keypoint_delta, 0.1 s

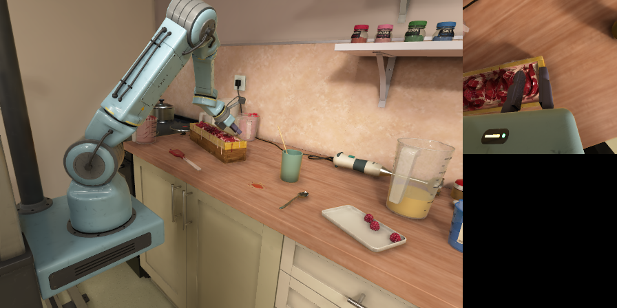R 38 229 1009, 66 68 33, 45 -1 -89, 24. Base. Camera 1269, 2 31 95, 100 -5 0

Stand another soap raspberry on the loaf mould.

R523501462511499487503499484 B500500500
